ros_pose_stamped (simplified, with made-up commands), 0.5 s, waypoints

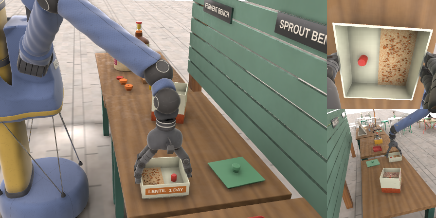R 524 -967 51, -1 0 -100, -100 8 1, 146, tips 0 -86 178, 15 82 179, -15 82 178. Base. Camera 290 -1808 706, 23 87 -43, 97 -24 4
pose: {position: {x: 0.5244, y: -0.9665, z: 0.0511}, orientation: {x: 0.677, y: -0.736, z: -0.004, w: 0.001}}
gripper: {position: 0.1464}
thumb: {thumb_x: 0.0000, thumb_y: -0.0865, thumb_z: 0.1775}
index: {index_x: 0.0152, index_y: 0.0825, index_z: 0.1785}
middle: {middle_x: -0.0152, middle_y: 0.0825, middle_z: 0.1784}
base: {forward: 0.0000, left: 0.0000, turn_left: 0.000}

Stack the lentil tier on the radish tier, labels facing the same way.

pose: {position: {x: 0.5510, y: -0.8849, z: 0.1086}, orientation: {x: 0.550, y: -0.835, z: -0.003, w: 0.000}}
gripper: {position: 0.1312}
thumb: {thumb_x: 0.0000, thumb_y: -0.0718, thumb_z: 0.1814}
index: {index_x: 0.0152, index_y: 0.0696, index_z: 0.1815}
middle: {middle_x: -0.0152, middle_y: 0.0713, middle_z: 0.1811}
